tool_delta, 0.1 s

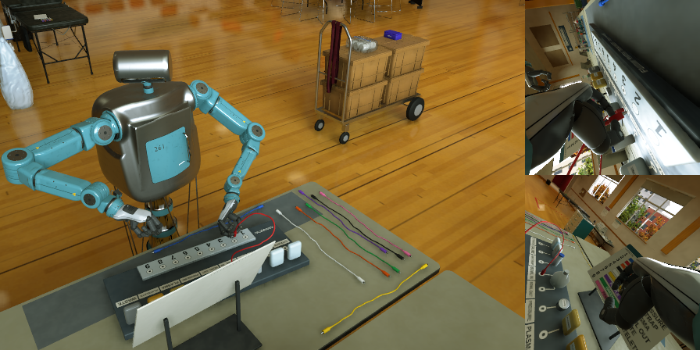R -351 951 1141, 36 93 -10, 89 -37 -26, 9, tips 17 30 106, 18 64 108, 7 44 74. L -100 1160 1407, 54 53 -65, 77 0 64, 1, tips 18 -34 106, 20 -56 107, 6 -45 63. Base. Camera 1244, 0 53 85, 100 0 0

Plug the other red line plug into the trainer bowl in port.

R500500500500500500501t500499500i500500500m500500500 L503499501500487500499t501494497i500506496m500500500 B500500500
